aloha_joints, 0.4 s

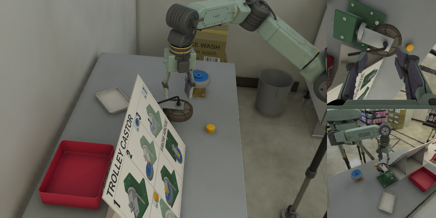R joints 28 116 -82 82 -64 101 124, 737 162 984, -1 1 -100, -91 -40 0, 60. Torso joints 563. Base. Camera 657 1069 1653, 10 -77 -63, -99 -16 3
[0.491, 2.027, -1.424, 1.423, -1.122, 1.761, 2.167, 0.50, 0.563, 0.000, 0.000, 0.000]

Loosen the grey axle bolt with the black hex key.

[0.502, 2.089, -1.488, 1.433, -1.060, 1.705, 2.786, 0.50, 0.563, 0.000, 0.000, 0.000]
